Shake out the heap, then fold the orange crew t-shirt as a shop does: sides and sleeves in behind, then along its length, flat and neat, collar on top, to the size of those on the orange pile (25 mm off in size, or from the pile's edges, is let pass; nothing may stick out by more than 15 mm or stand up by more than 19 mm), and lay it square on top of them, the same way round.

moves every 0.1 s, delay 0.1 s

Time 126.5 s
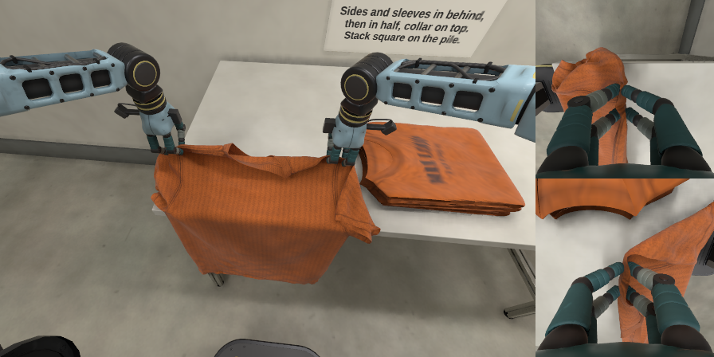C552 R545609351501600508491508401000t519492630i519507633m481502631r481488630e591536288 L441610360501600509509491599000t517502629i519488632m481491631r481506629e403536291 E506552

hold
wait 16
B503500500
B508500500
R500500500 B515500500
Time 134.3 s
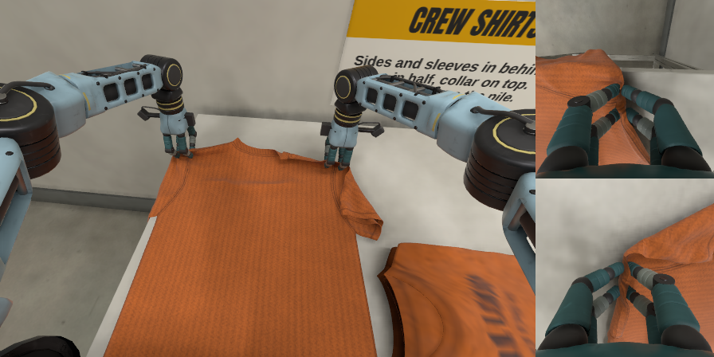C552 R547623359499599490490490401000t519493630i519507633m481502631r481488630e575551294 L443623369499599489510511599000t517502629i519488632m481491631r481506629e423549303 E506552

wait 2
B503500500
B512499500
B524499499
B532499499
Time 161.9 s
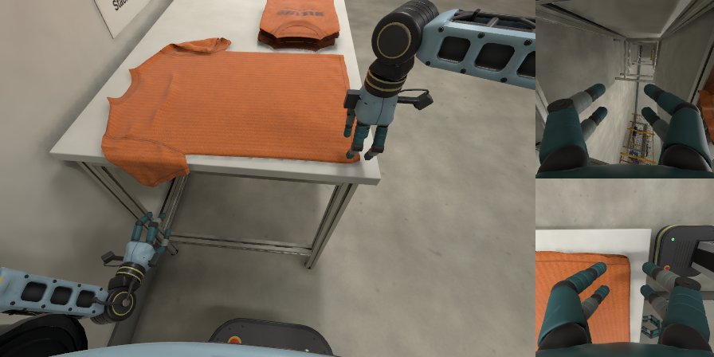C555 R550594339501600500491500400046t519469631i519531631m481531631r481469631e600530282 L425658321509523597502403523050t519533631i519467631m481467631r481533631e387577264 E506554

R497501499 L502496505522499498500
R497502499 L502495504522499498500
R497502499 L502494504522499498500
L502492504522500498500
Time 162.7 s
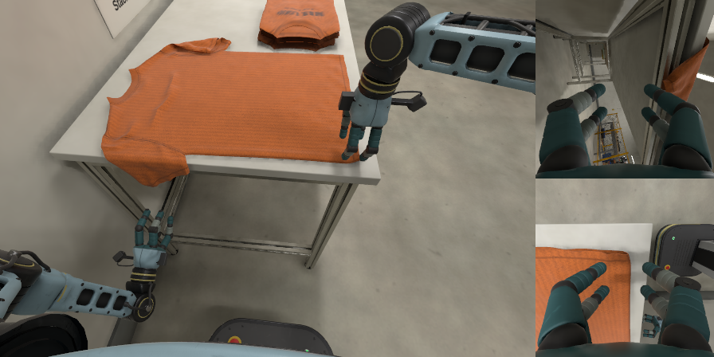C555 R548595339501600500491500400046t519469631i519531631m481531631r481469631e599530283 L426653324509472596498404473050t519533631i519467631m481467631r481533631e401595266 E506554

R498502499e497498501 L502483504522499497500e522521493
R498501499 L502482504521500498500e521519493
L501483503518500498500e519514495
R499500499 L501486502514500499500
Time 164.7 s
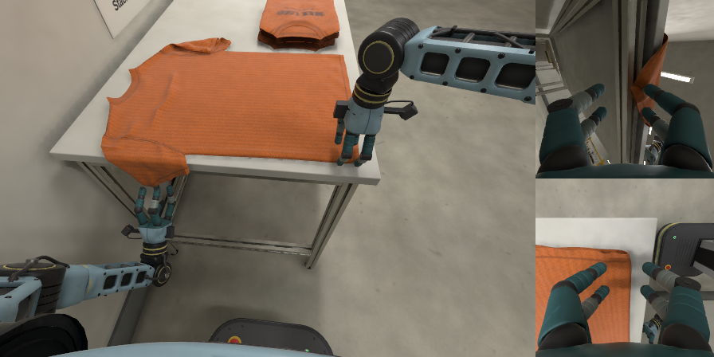C555 R546600339500600500492500400046t519469631i519531631m481531631r481469631e598531284 L429634334506435576494424436050t519533631i519467631m481467631r481533631e408601264 E506554

R500507499 L500472501506501500500
R500506499 L500475500506500500500e489492497
R500504499 L500479500505500500500e491495496
R500503499 L501487499
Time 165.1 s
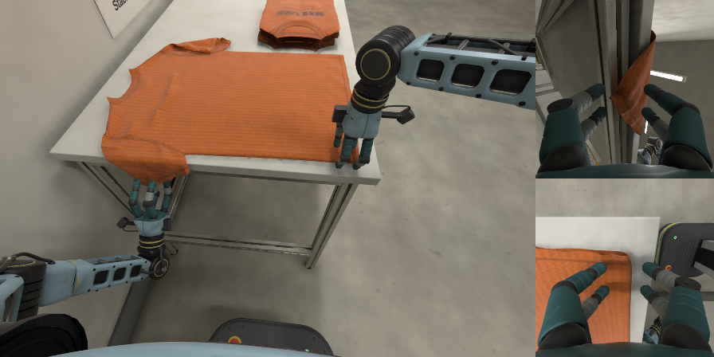C555 R546602339500600500492500400046t519469631i519531631m481531631r481469631e598532284 L429626335506431572494428431050t519533631i519467631m481467631r481533631e403598264 E506554

R500501499
hold
L500499499
hold
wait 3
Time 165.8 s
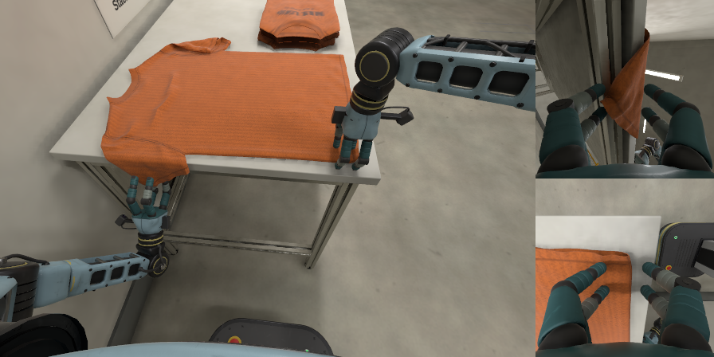C555 R546603339500600500492500400046t519469631i519531631m481531631r481469631e598533284 L429623335506429571494429430050t519533631i519467631m481467631r481533631e402597263 E506554

R500499500 L500500500
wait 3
R501500499 Lt500495500i500505500m500505500r500495500
hold
Lt500495500i500505500m500505500r500495500
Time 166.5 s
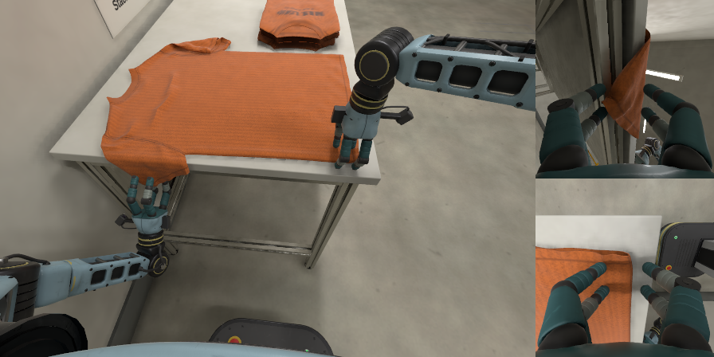C555 R546603339500600500492500400046t519469631i519531631m481531631r481469631e598533284 L429623335506429571494429430046t519531631i519469631m481469631r481531631e402597263 E506554

Lt500495500i500505500m500505500r500495500
R500500499 Lt500495500i500505500m500505500r500495500
Lt500495500i500505500m500505500r500495500
Lt500495500i500505500m500505500r500495500
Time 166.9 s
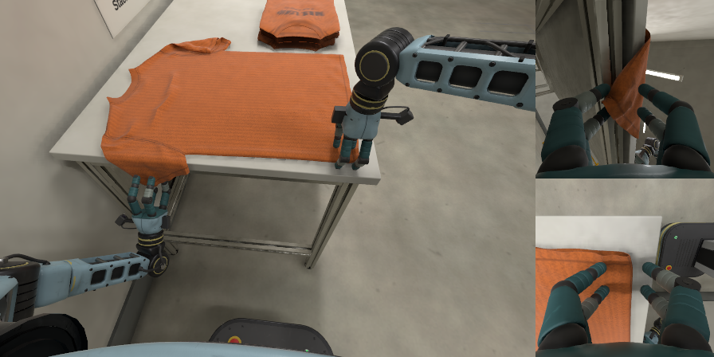C555 R546603339500600500492500400046t519469631i519531631m481531631r481469631e598533284 L429623335506429571494429430034t519524631i519474631m481474631r481525631e402597263 E506554

Lt500495500i500505500m500505500r500495500
Lt500495500i500505500m500505500r500495500
Lt500495500i500505500m500505500r500495500
Lt500495500i500505500m500504500r500495500
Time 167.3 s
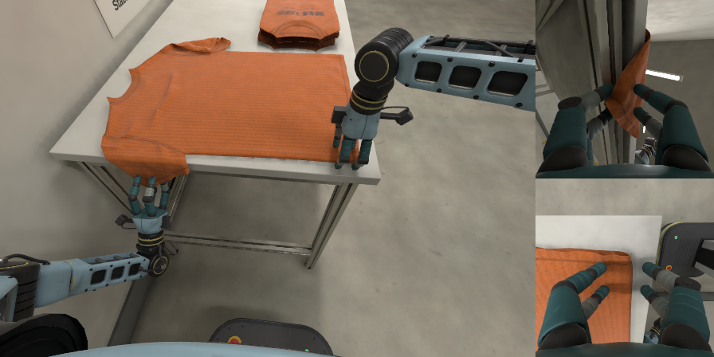C555 R546603339500600500492500400046t519469631i519531631m481531631r481469631e598533284 L429623335506429571494429430022t519518631i519480631m481480631r481520631e402597263 E506554

R501500499 Lt500495500i500505500m500504500r500495500
R501501498 Lt500495500i500505500m500504500r500495500
R501502498 Lt500495500i500505500m500504500r500495500
R501502498 Lt500495500i500505500m500504500r500495500
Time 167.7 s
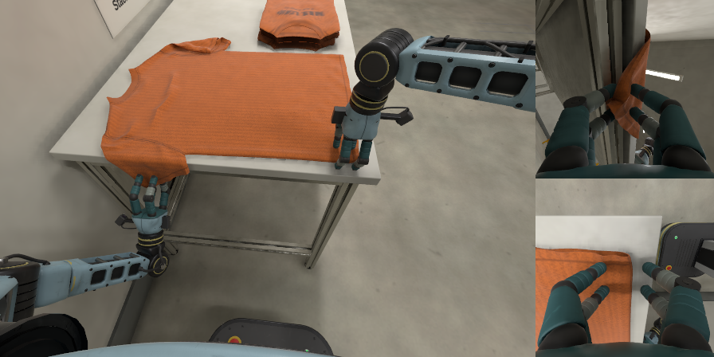C555 R546603339500600500492500400046t519469631i519531631m481531631r481469631e598533284 L429623335506429571494429430010t519512631i519486631m481485631r481514631e402597263 E506554

R500502499 Lt500495500i500505500m500504500r500495500
Lt500495500i500505500m500504500r500495500
Lt500495500i500505500m500504500r500495500
Lt500494500i500506500m500504500r500495500
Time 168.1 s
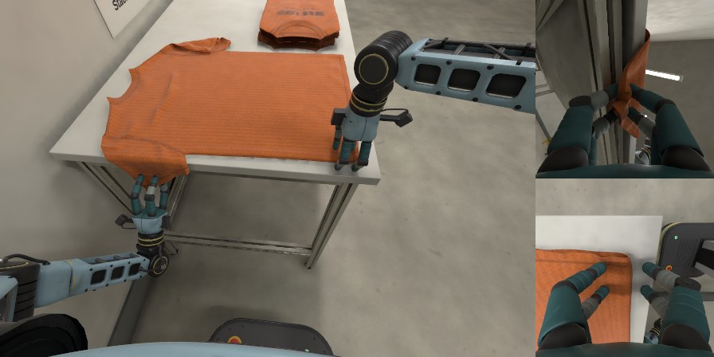C555 R546604339500600500492500400046t519469631i519531631m481531631r481469631e598533284 L429623335506429571494429430001t519507632i519490632m481489631r481509631e402597263 E506554

Lt500493499i500507499m500504500r500495500
Lt500498499i500503499m500503500r500494500
R501500499 Lt500498498m500500499r500493499
Lt500484492i500523489m500519491r500481490
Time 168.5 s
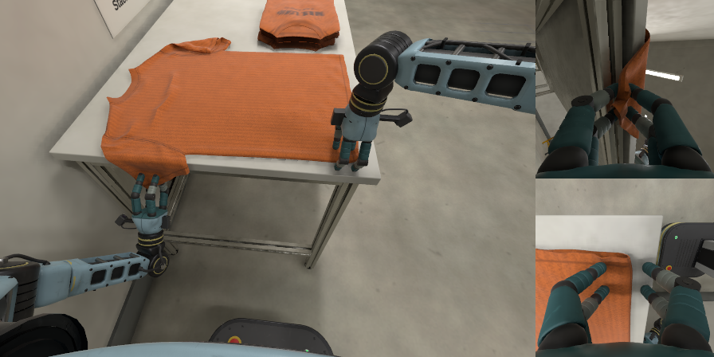C555 R546604339500600500492500400046t519469631i519531631m481531631r481469631e598533285 L429623335506429571494429430000t519506633i519490633m481490632r481506633e402597263 E506554

Lt500473484i500537475m500535477r500467475
Lt500466475i500546460m500545463r500459460
Lr500459461
hold
Li500545461
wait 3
R500501499
hold
R500502499
R500502499
R500503499
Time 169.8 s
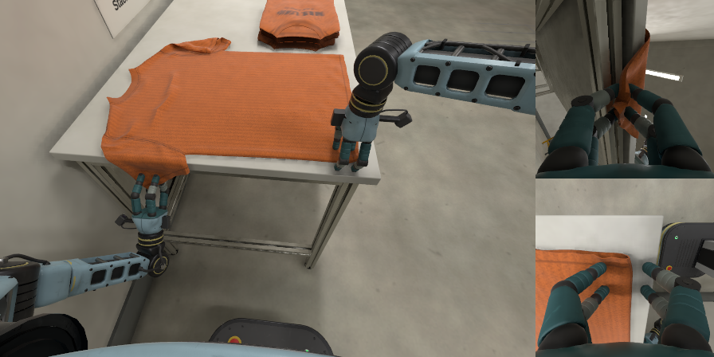C555 R546605339500600500492500400046t519469631i519531631m481531631r481469631e598534285 L429623335506429571494429430000t519505632i519491632m481490632r481505632e402597264 E506554

R500504499
hold
R501500499500500500500r500499500
hold
Rt499500500
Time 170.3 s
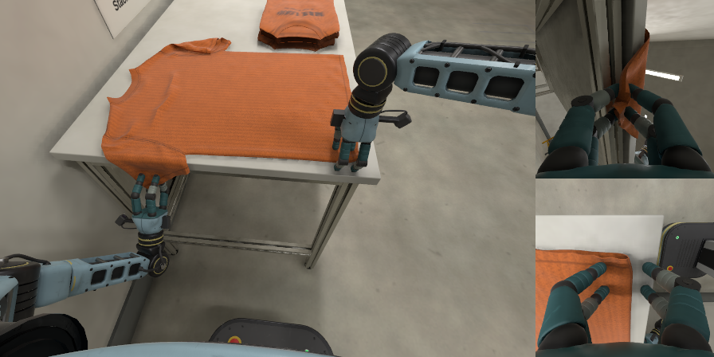C555 R546605339500600501491501400046t519469631i519531631m481531631r481469631e598534285 L429623335506429571494429430000t519505632i519491632m481490632r481505632e402597264 E506554

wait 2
R500500499
Rt500505500i500495500m500495500r500505500
R500501501
R501502502t501505500m500495500
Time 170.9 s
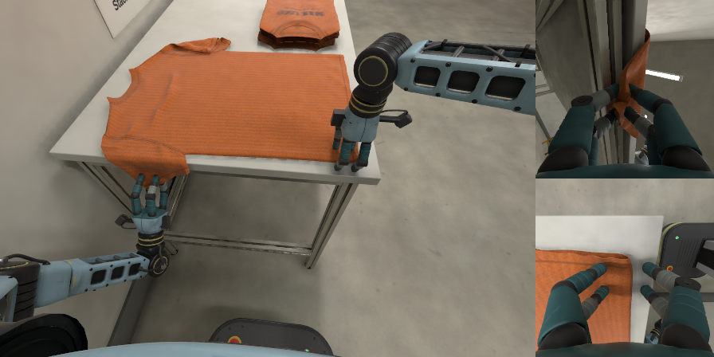C555 R546605339500600501491501400044t518470631i519530631m481530631r481470631e598534285 L429623335506429571494429430000t519505632i519491632m481490632r481505632e402597264 E506554

R501502503t501505500i500495500m500494500r500505500
R501502502t500505500i500495500m500494500r500505500
R501502502t500505500i500495500m500494500r500505500
R501502502t500505500i500495500m500494500r500505500
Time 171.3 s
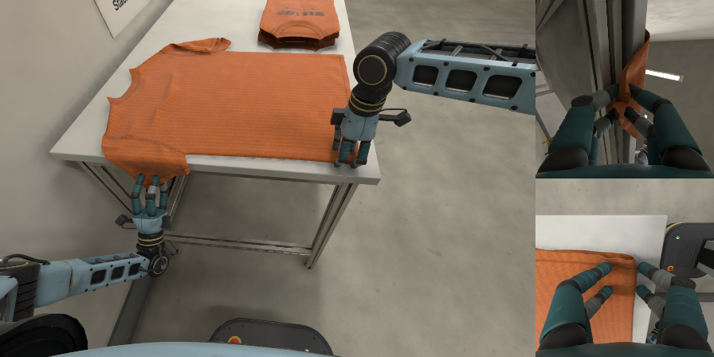C555 R546605341500600501492501400032t519476631i519524631m481523631r481475631e597534285 L429623335506429571494429430000t519505632i519491632m481490632r481505632e402597264 E506554

R501502502t500505500i500495500m500494500r500504500
R501502502t500505500i500495500m500494500r500504500
R501503502t500505500i500495500m500494500r500504500
R501503502t500505500i500496500m500494500r500504500
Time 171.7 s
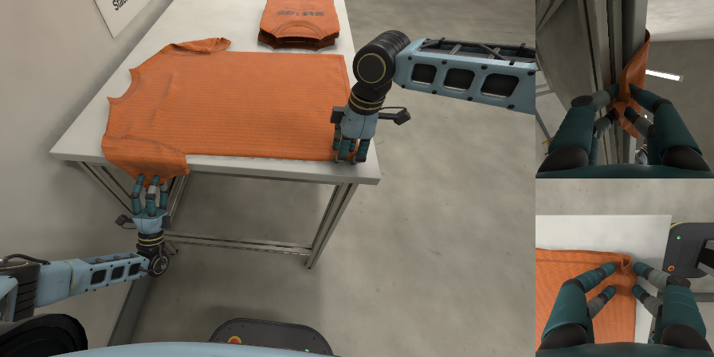C555 R546605342500600501491501400021t519482631i519519631m481517631r481480631e597534285 L429623335506429571494429430000t519505632i519491632m481490632r481505632e402597264 E506554

R501502502t500504500i500496500m500494499r500504500
R501502502t500504500i500496500m500494499r500504500
Rt500504500i500496500m500495500
R501503501t500504500i500495500m500496500r500504500
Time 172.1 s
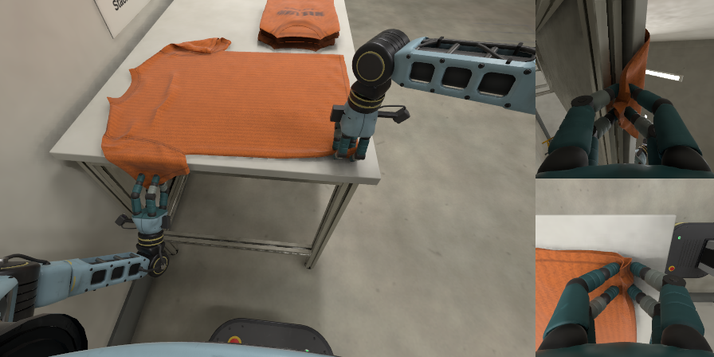C555 R546605343500600501491501400011t519487631i519514631m481510631r481484630e596534286 L429623335506429571494429430000t519505632i519491632m481490632r481505632e402597264 E506554

R501502501t500504500m500496500r500498500
Rt500504501i500495500m500495500r500497501
Rt500504501i500495500m500495500
R501503500t500504500i500495500m500494500
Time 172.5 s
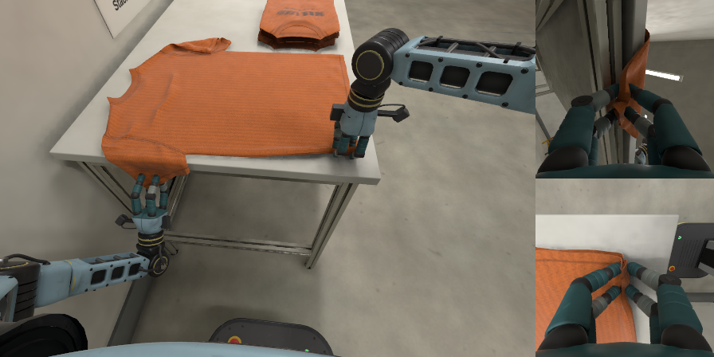C555 R546605344500600501492501400003t519491631i519510631m481507631r481485630e596535286 L429623335506429571494429430000t519505632i519491632m481490632r481505632e402597264 E506554

Rt500499499i500493499m500494499
R501503499t500499499i500494499
Rt500511496i500484492m500486492r500514495
Rt500523489i500469480m500471479r500531484
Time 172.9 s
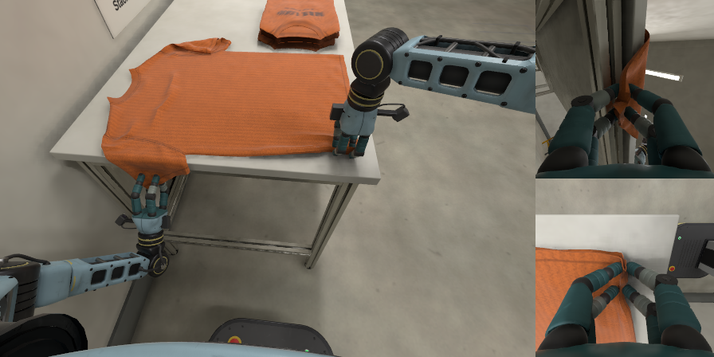C555 R546605344500600501492501400001t519490631i519508632m481503632r481483631e596535287 L429623335506429571494429430000t519505632i519491632m481490632r481505632e402597264 E506554

Rt500532479i500458463m500461463r500543469
Rt500532478i500457462m500460462
hold
Rr500542469
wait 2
L500497495498500500500
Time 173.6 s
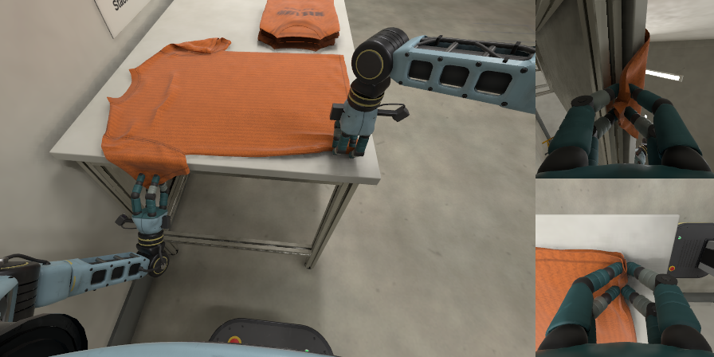C555 R546605344500600501492501400000t519492631i519508632m481501631r481486631e596535287 L429623335506429571494429430000t519505632i519491632m481490632r481505632e402597264 E506554

R501502499 L500494490495500501500
R501500499 L499489483490500501500
R501499499499501501500 L498483478486500502500t500467476
R502497499 L498477479483500502500
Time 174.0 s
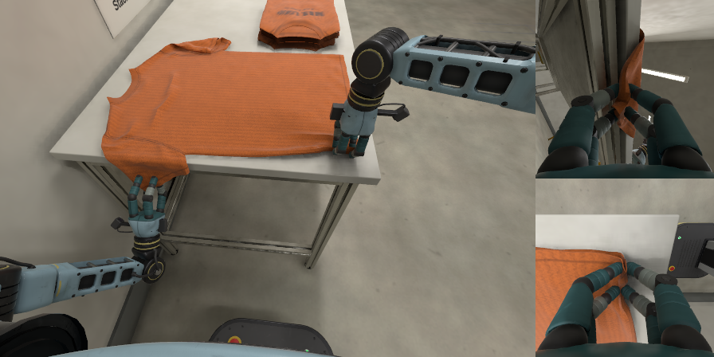C555 R546604344500600500492500400000t519492631i519508632m481501631r481486631e596535286 L428621332506435576495424435000t519505632i519491632m481490632r481505632e398594262 E506554

R502496499 L499472483482501502500
R501494500 L500465490482501502500
R501493501500500500500 L501459495482501502500
R501491502 L501454500482501502500
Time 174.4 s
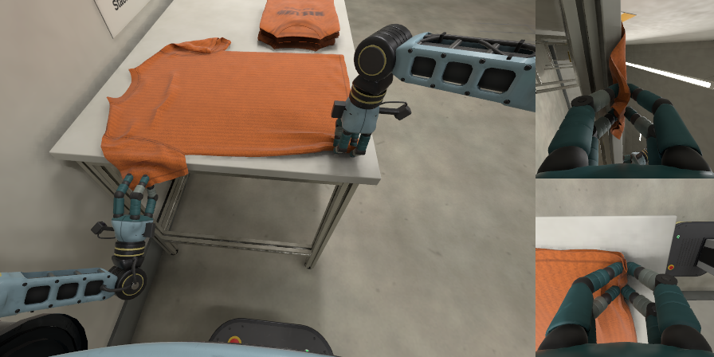C555 R547603344499600500491499400000t519492631i519508632m481502631r481486631e596535286 L428613327507453588496412453000t519505632i519491632m481490632r481504632e385580256 E506554

R501491502 L501452502483501502500
R501490503 L502453506483501502500r500459462
R501490504 L503457511483501502500
R501489506 L503460520484500502500
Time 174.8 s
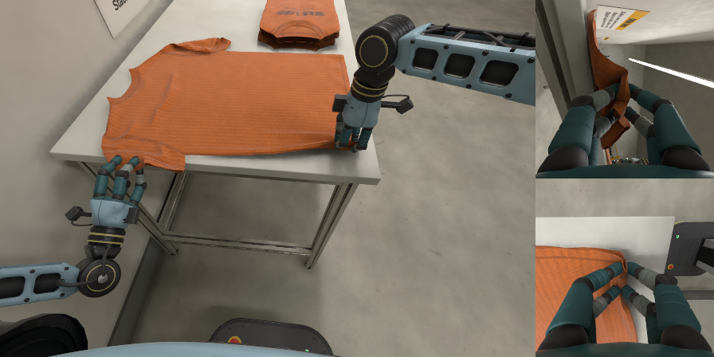C555 R547600345499600499491499400000t519492631i519508632m481502631r481486631e595534286 L428598329508472596498404473000t519505632i519491632m481490632r481504632e378560251 E506554

R501489507 L503463527484500502500
R501489508 L503466533484500502500m500543464
R501489509 L503468536484501501500
R501490508 L503471535483501501500
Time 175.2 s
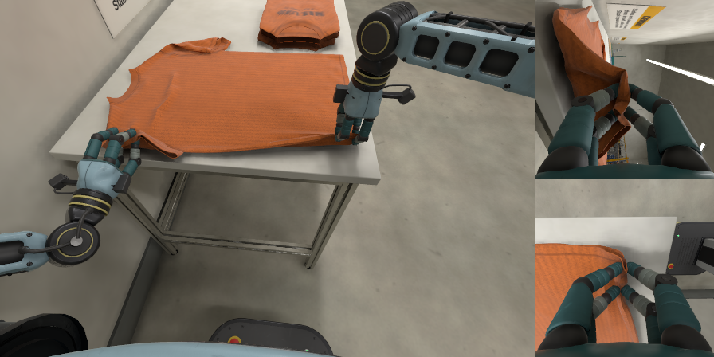C555 R547597348499600499491499400000t519492631i519508632m481502631r481486631e594533287 L429587339508491599500400491000t519505632i519491632m481490632r481504632e376546246 E506554

R502491508 L503474531483500501500
R501493508 L503476527482500502500
R501493508 L502478524482500502500
R501494507 L502480523481500502500
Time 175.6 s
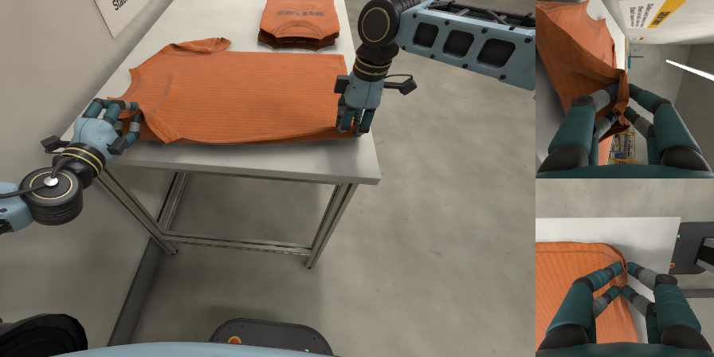C555 R547594351499600499491499400000t519492631i519508632m481502631r481486631e592533288 L429579349508511599501401511000t519505632i519491632m481490632r481504631e376541245 E506554

R501494506 L502481522481500502500
R501495507 L503482521481500501500
R501495507 L503483520481500501500m500544463
R502495507 L503485518481500501500
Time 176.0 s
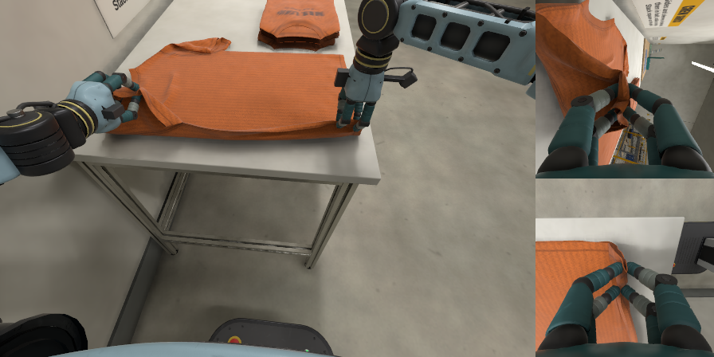C555 R547592353499600499491499400000t519492631i519508632m481502631r481486631e589533289 L430573357507532595503405532000t519505632i519491632m481489632r481504631e377542247 E506554

R501496506 L503487516481501501500
R501497506 L503489515480501501500
R501497506 L503491513480501501500e513535539
R502497506 L504492512480501502500
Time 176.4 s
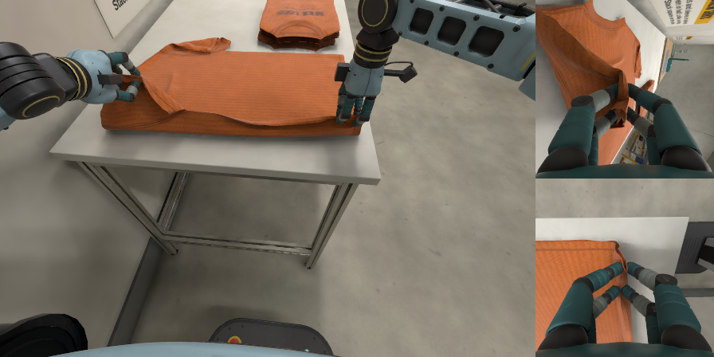C555 R547591356499600499491499400000t519492631i519508632m481502631r481486631e587533290 L430569363507552585504414551000t519505632i519491632m481489632r481503631e378552255 E506554

R502497506 L504493511481501502500
R501497505 L503493511481500502500
R501498505 L503493511481500502500
R501498505 L502493511481500502500
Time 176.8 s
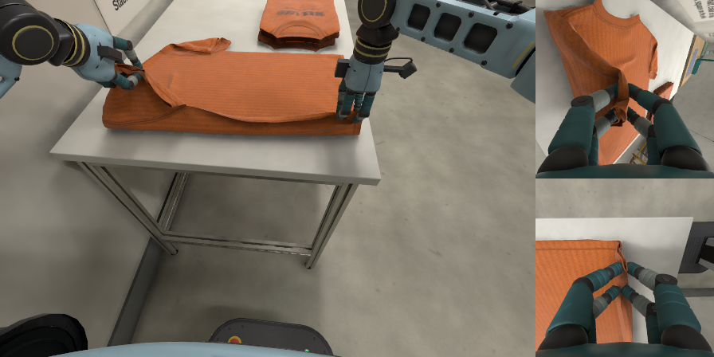C555 R548590358499600499491499400000t519492631i519508632m481502631r481486631e585533291 L430568367507570571506428569000t519505632i519491632m481489632r481503631e384560269 E506554

R501498505 L502493510482500503500
R501498504 L502494509482500503500r500461464
R501498504 L502494508482500503500
R502498504 L502495508481500502500
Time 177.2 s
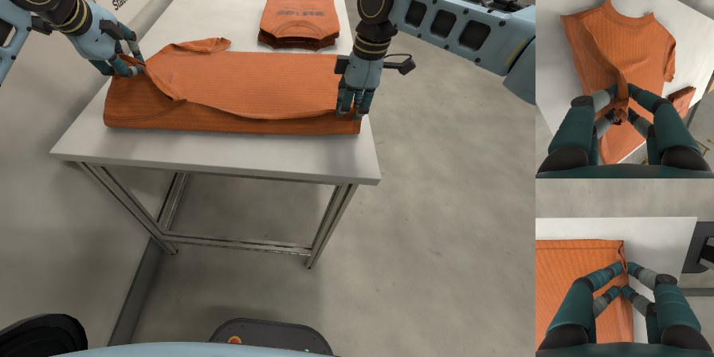C555 R548590360499600499491499400000t519492631i519508632m481502631r481486631e583534291 L431566370505584555508445583000t519505631i519491632m481489632r481503631e393561282 E506554

R501499504 L503496507481500502500
R501499503 L502497505483500502500e524480523
R501499502 L502498503487500502500e518480517
R501499501 L501498501492499502500
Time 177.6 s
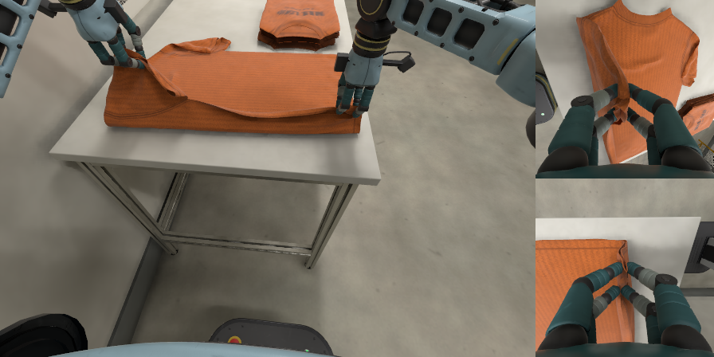C555 R548590361499600499491499400000t519492631i519508632m481502631r481486631e581534292 L431566372504593536509464593000t519505631i519491632m481489632r481503631e402556292 E506554

L500498499496499501500
hold
hold
hold
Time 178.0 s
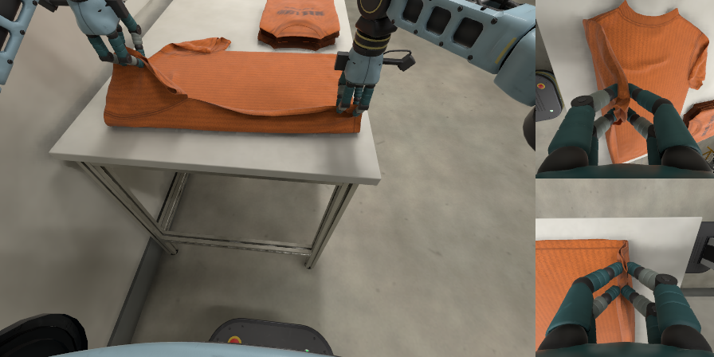C555 R548589362499600499491499400000t519492631i519508632m481502631r481486631e581534292 L431565372503595531508469595000t519505631i519491632m481489632r481503631e404552294 E506554

L501499499
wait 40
R501499497e498497500 L501499497 B501500500
R501499496 L501499496 B502500500
R501500494 L500499495 B504500500
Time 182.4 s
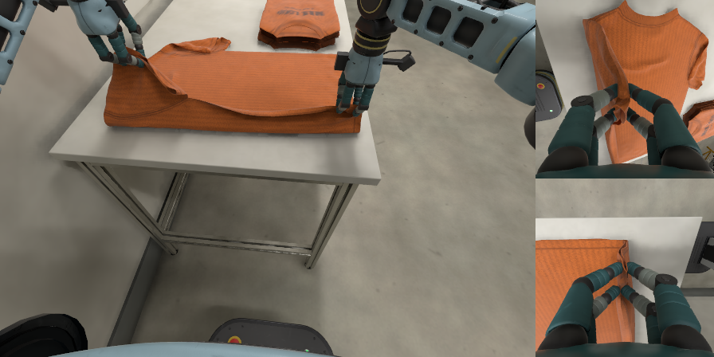C555 R548589362499600500491499400000t519492631i519508632m481502631r481486631e581534292 L431565372503595531508469595000t519505631i519491632m481489632r481503631e404552294 E506554

R500500493 L500500493 B505500500
R500500492 L500500492 B506500500
R500499490 L500499490 B507501500
R500499488 L500499488 B509501500
